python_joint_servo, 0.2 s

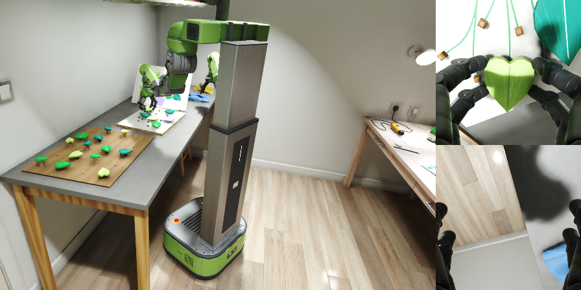R joints 35 -20 86 50 113 156 64, 410 -430 135, 0 1 -100, 97 24 0, 126, tips 18 -74 147, 18 74 147, -18 74 147, -18 -74 147. L joints -22 38 18 45 136 126 63, 608 -18 50, 0 0 -100, 8 100 0, 46, tips 18 32 146, 18 -30 146, -18 -30 146, -18 31 146. Torso joints 694. Base. Camera -816 1071 714, 53 -72 -45, -77 -63 10
right.servo_j([0.619, -0.346, 1.501, 0.868, 1.973, 2.729, 1.112])
right.gripper.move(0.126)
right.move_thumb(0.018, -0.074, 0.147)
right.move_index(0.018, 0.074, 0.147)
right.move_middle(-0.018, 0.074, 0.147)
right.move_ring(-0.018, -0.074, 0.147)
left.servo_j([-0.388, 0.655, 0.315, 0.790, 2.368, 2.193, 1.103])
left.gripper.move(0.046)
left.move_thumb(0.018, 0.032, 0.146)
left.move_index(0.018, -0.030, 0.146)
left.move_middle(-0.018, -0.030, 0.146)
left.move_ring(-0.018, 0.031, 0.146)
torso.move(0.694)
base.move(0.000, 0.000, 0.000)

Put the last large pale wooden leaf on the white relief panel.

right.servo_j([0.618, -0.345, 1.500, 0.868, 1.973, 2.729, 1.113])
left.servo_j([-0.387, 0.656, 0.302, 0.790, 2.381, 2.173, 1.115])
left.gripper.move(0.031)
left.move_thumb(0.018, 0.029, 0.146)
left.move_index(0.018, -0.027, 0.146)
left.move_middle(-0.018, -0.027, 0.145)
left.move_ring(-0.018, 0.028, 0.146)
